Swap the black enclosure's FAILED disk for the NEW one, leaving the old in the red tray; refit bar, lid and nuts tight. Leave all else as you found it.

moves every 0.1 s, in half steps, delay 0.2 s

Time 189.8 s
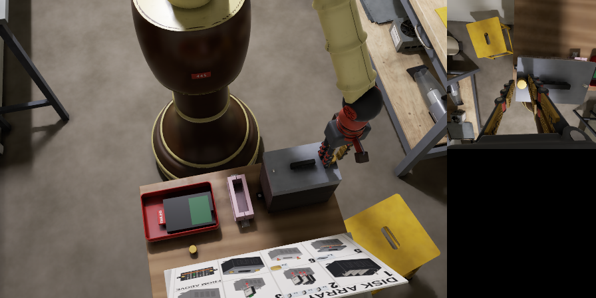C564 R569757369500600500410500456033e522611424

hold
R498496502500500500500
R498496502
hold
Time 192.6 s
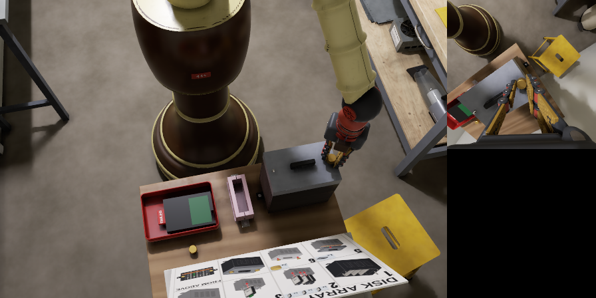C564 R569757368500600500589500455023e522611424

R500496504500630500500
R500496504500630500500
R500496504500630502500
R500496504498630502500
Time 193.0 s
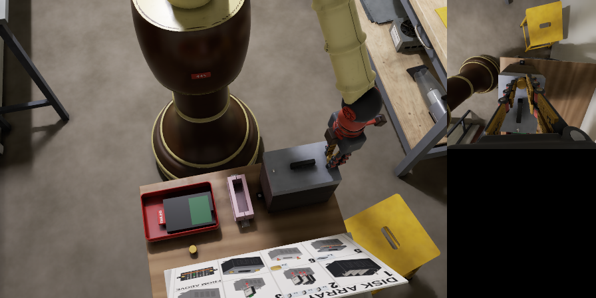C564 R569757368500600500509500400023e522611424

R500496502498612500500
R498496502498566500500
hold
hold
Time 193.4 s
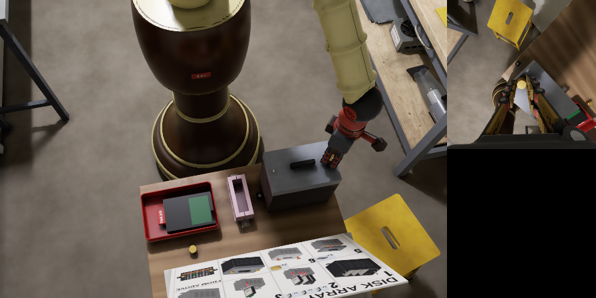C564 R569757369500600500440500420023e522611424

R498496502500500500500
hold
R498496502500500500510
hold
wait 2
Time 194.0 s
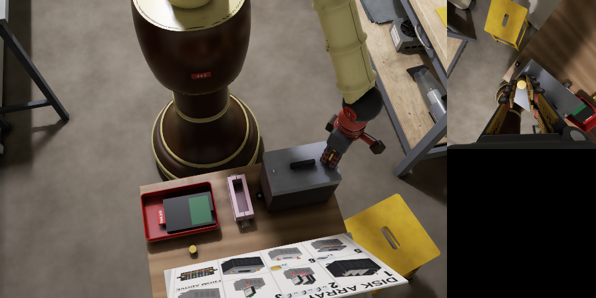C564 R569757369500600500439500420024e522611424

hold
hold
R498496504500496500500
R498496504500462500500
R498496502500418498500
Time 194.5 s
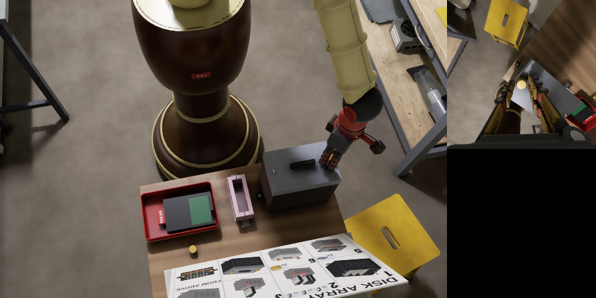C564 R569757368500600500440500420033e522611424

R498496502500388498500
R498496502500380500500
R498496502500378500500
R498496502502378500500
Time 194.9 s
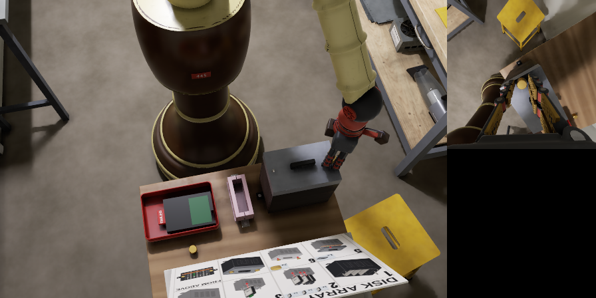C564 R569757369500600500492500400033e522611424

R498496502502380500500
R498496502500380498500
R496498502500380498500
R496496502500378500500
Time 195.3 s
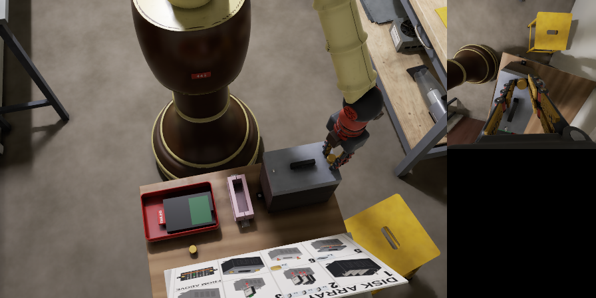C564 R569757369500600500569500427033e522611424

R498496502500378500500
R500496502502378500500
R498496502502380500500
R498496500500382500479
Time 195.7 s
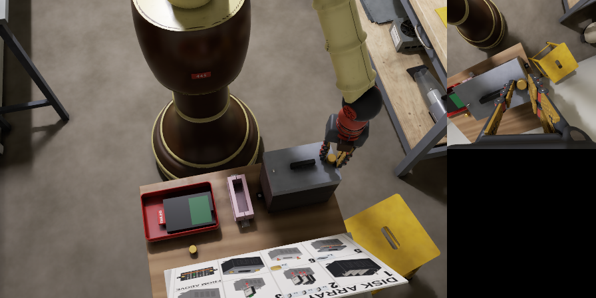C564 R569757369500600500600500503033e522611424

R496496502500416498500
hold
R498496502500492500500
hold
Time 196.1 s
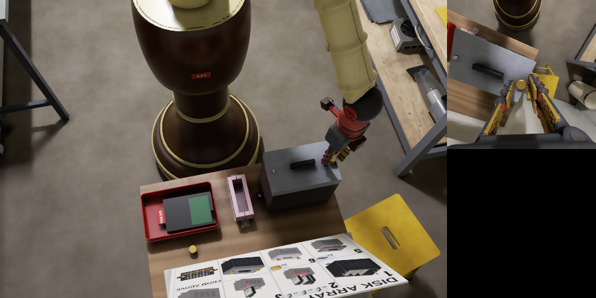C564 R569757369500600500578500563033e522611424

hold
hold
hold
hold
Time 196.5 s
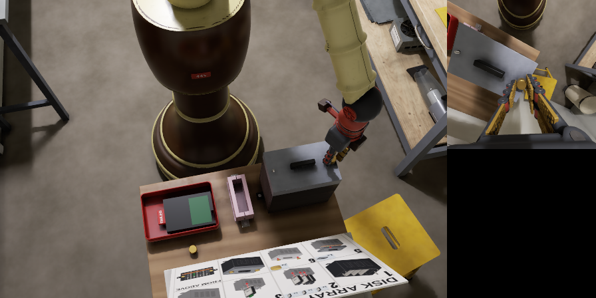C564 R569757368500600500575500566024e522611424

hold
R500496504500504500500
R500496504500538500500
R500496504500582500500
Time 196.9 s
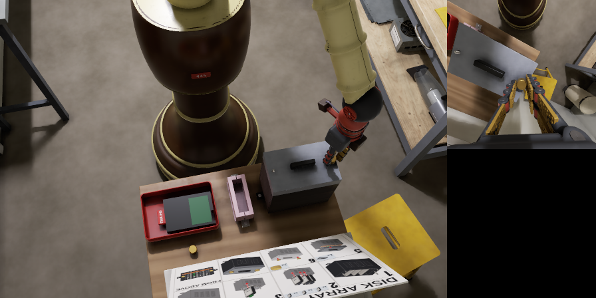C564 R569757368500600500575500566023e522611424

R500496502500614500500
R498496502498622500500
R498496502498624500500
R498496502498622500500
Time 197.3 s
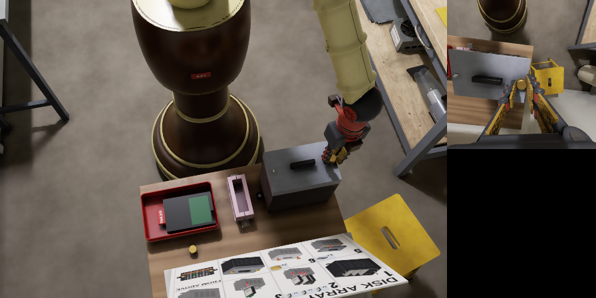C564 R569757369500600500597500526023e522611424

R498496502500622500500
R498496502500620500500
R498496502498606500500
R498496502498588502500
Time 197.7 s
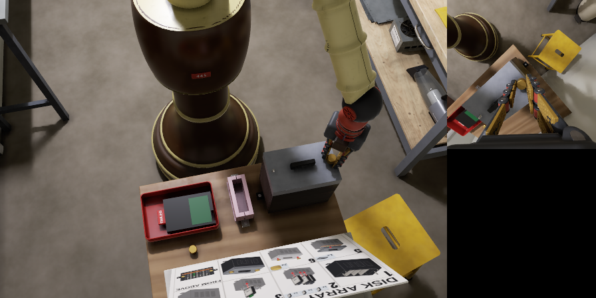C564 R569757369500600500583500445023e522611424

R498496502500574502500
R498496502500570500500
R498496502500570500500
R498496504498570500500
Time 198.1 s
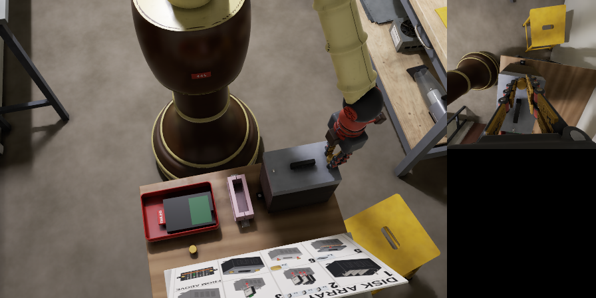C564 R569757369500600500533500406023e522611424

R498496504498552500500
hold
hold
hold
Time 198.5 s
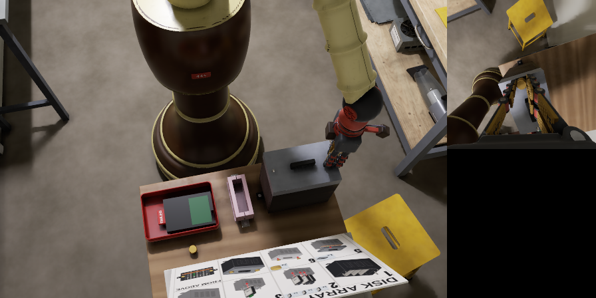C564 R569757368500600500490500400023e522611424

R498496504500502500515
hold
hold
hold
hold
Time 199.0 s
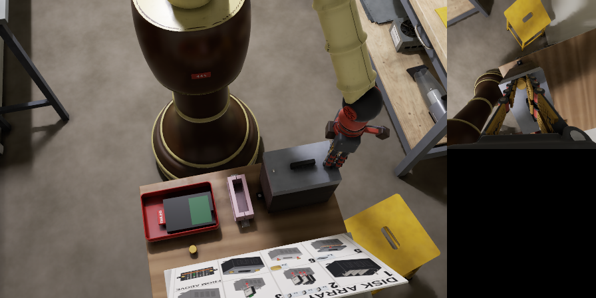C564 R569757369500600500488500401025e522611424

hold
hold
hold
hold
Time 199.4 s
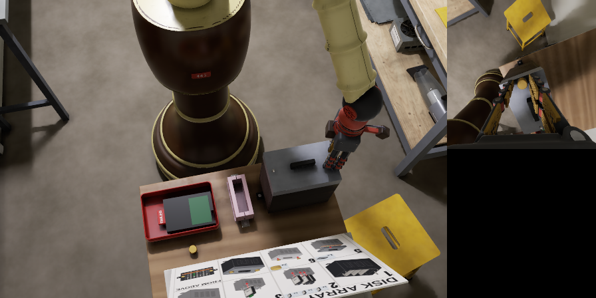C564 R569757369500600500487500401038e522611424

R498476502
R494458499500498500503
R483448492500494500500
R463456484500488500500
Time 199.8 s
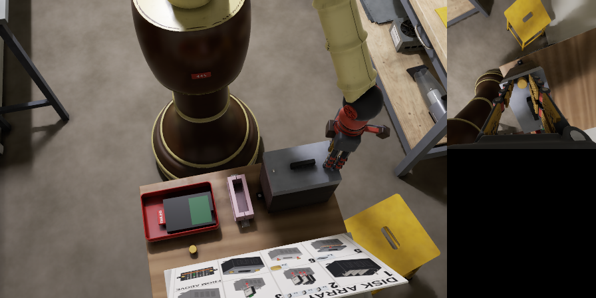C564 R569755369500600500487500401038e522610425

R439458465500478500500
R417460451502470500503
R401468443502462500500
R396480441500456500500
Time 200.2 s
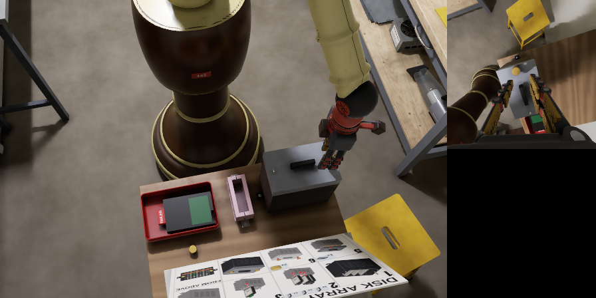C564 R558745362500600500501500400041e513604425

R396494441500452500500
R396508441500450500500
R396522443500446500500
R398530443500444502500
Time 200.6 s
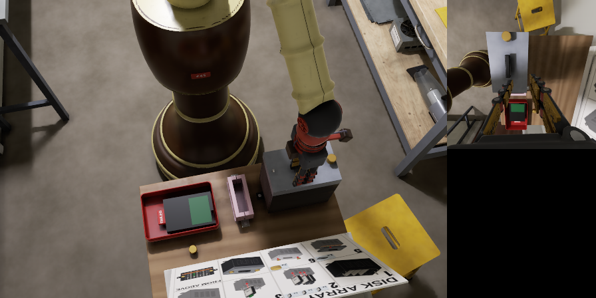C564 R538744350501600500533500406041e503603419

R399538447498444502500
R401546449498444500500
R403552451498444500500
R404558454500444500500
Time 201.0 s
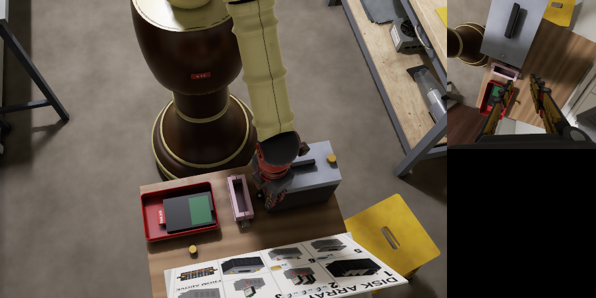C564 R520751339500600500562500422041e496607412

R406562456498444502500
R408568458498444502500
R412570460498446500500
R413574463498450500500
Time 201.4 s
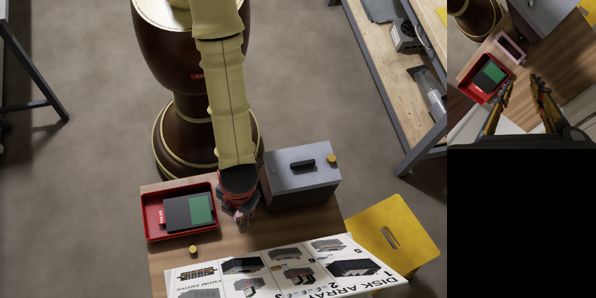C564 R501763330500600501587500451041e487617402

R413576465498454500500
R417578467498456500500
R425574472498462500500
R436568477498470502500
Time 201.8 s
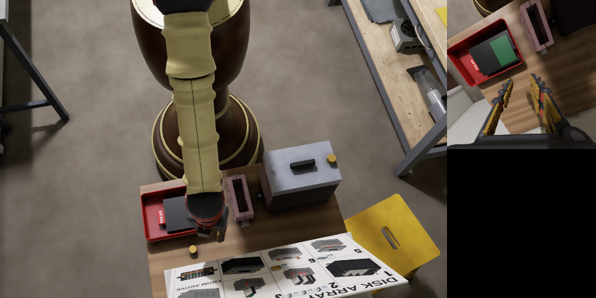C564 R484779322500600501599500484041e478630393

R453552485496480502500
R471536491496486502500
R488516497
hold
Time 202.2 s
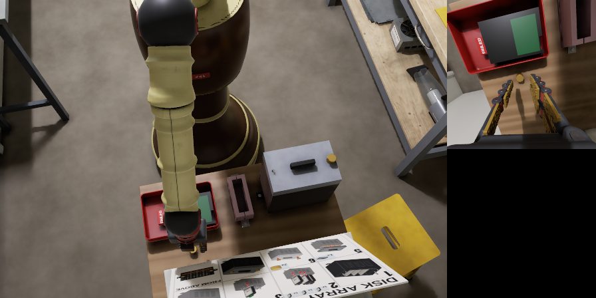C564 R472792317500600500600500503041e471643387

hold
R502496502500500500500
hold
hold
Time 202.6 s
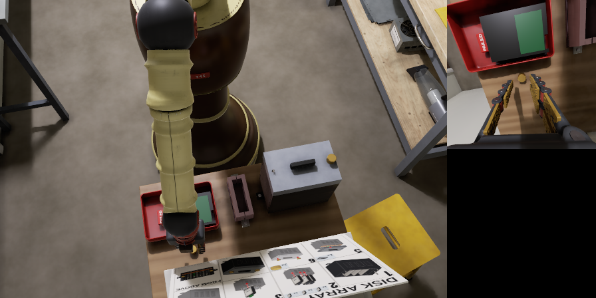C564 R471793316500600500600500505041e470645386

R500512502
R500528500
R500542502
R500540500
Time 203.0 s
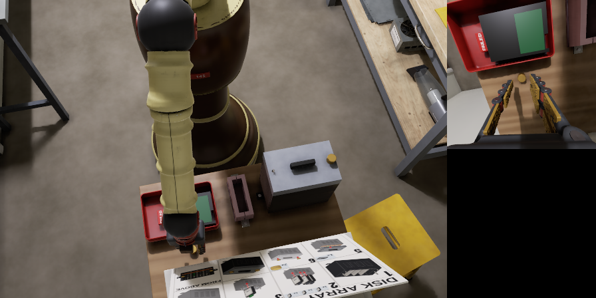C564 R471795316500600500600500505041e470645386

R500534502
R500528504
R500514502
hold
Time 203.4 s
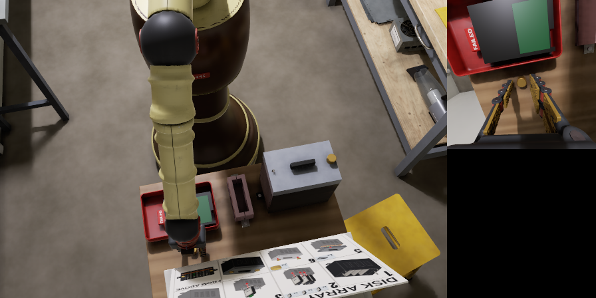C564 R471804316500600500600500505041e470654384

hold
R500496504500500500471
hold
hold
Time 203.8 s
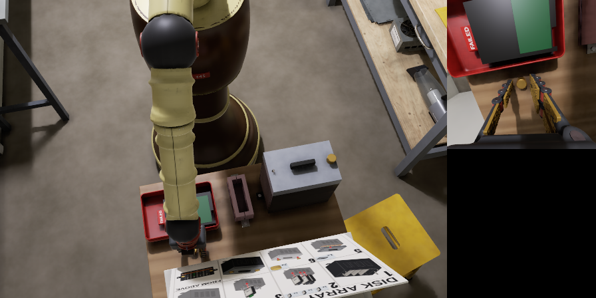C564 R472805316500600500600500505041e470654384

hold
hold
hold
hold
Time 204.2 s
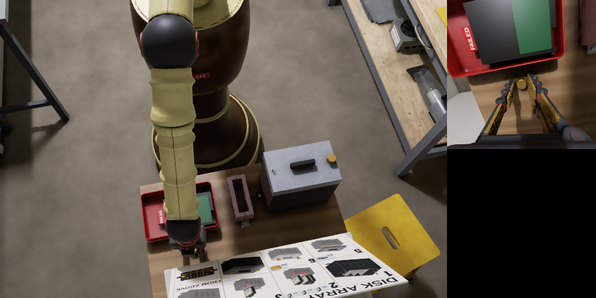C564 R472805316500600500600500505027e470655384

hold
hold
hold
hold
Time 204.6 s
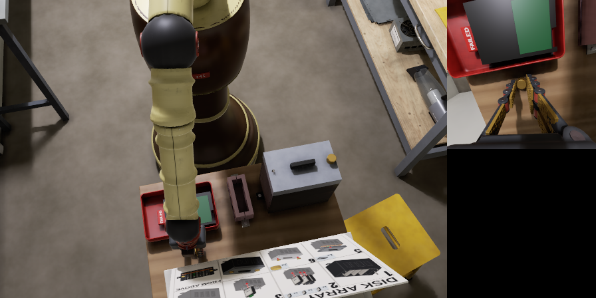C564 R472805316500600500600500505023e470655384

hold
hold
hold
R502496500
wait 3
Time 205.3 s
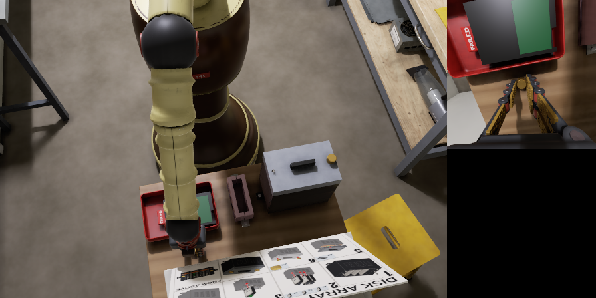C564 R472805316500600500600500505023e471655384

R500472504
R502448504500494500500
R511416509498470500500
R524406523500442500500
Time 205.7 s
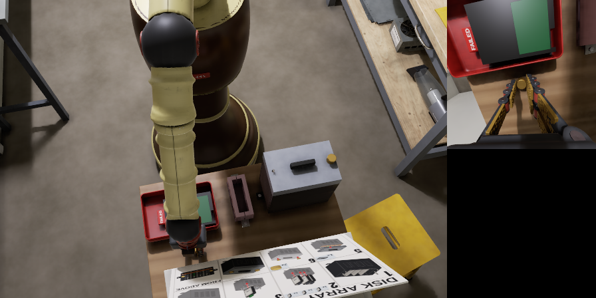C564 R472802316500600500600500505023e471654384

R539404532500420500500
R550414542502410500500
R553426546504406500500
R553434546502406500500
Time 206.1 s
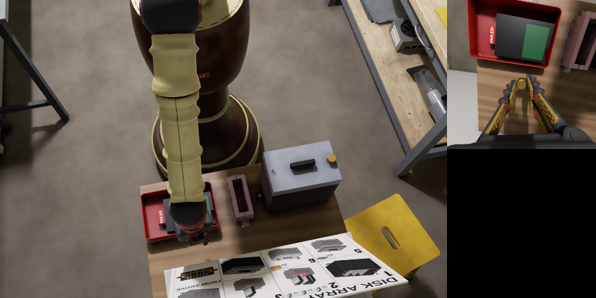C564 R477785321500600499589501545023e473638389

R552442544502406498500
R550444544502406498500
R548446541502406498500
R546448541502406500500
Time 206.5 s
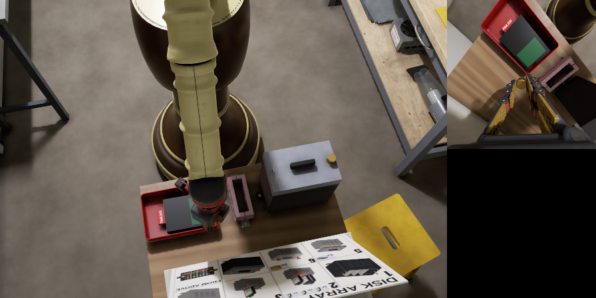C564 R489772331500600499536501593023e480622399

R546450541502406500500
R546450541502408498500
R546448539502408498500
R546450541500408498500
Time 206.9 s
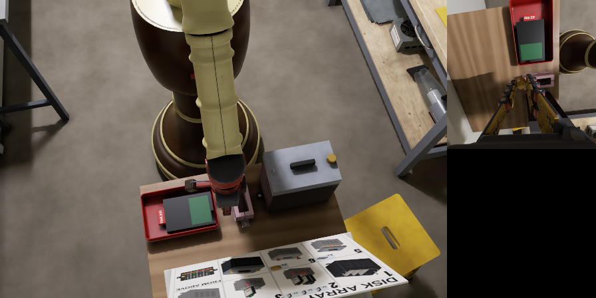C564 R498763338499600500480500598023e484615404

R548450541500406498500
R550450544500406498500
R556452544502406500500
R561460547502408500500
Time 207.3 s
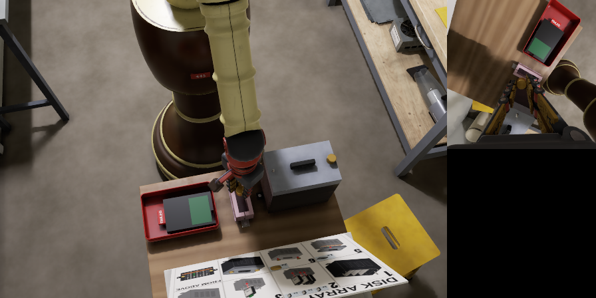C564 R508754346500600499425500566023e489606412

R569474550502410500500
R571486548502416498500
R562504543502432498500
R547514531500452498500
